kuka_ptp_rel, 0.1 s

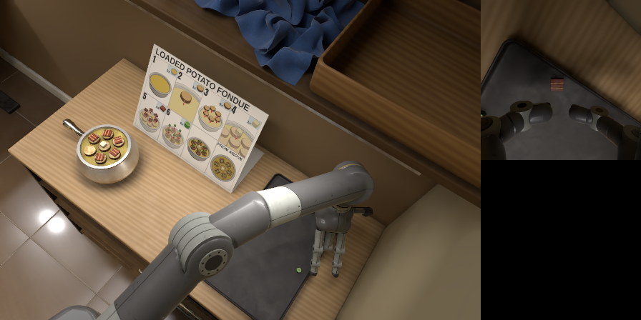R joints -11 60 -30 51 -6 93 92, 773 -38 854, -7 -7 -100, -66 -75 10, 20, tips 0 -23 158, 30 122 159, 0 20 160, -30 124 157. Torso joints 647. Base. Camera 285 -141 1923, 36 35 -87, 79 -61 8

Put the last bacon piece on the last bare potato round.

PTP_REL {A1 0.51, A2 1.45, A3 -0.64, A4 -1.97, A5 0.58, A6 1.17, A7 3.47}
GRIP(20.4)
